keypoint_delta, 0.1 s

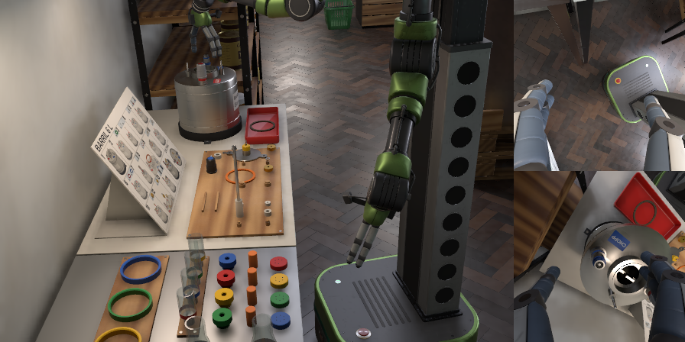R -219 606 2059, 5 100 -5, 66 -7 -75, 116, tips 0 -67 146, 12 66 147, -12 66 147. L 207 856 1219, -26 94 22, 36 -12 93, 126, tips 0 75 145, 12 -74 147, -12 -74 147. Base. Camera 868, -3 47 88, 100 6 0

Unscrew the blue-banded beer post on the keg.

R500500500494501507507499492t500493500i500507499m500508500 L500500500500500500500500500 B500500500
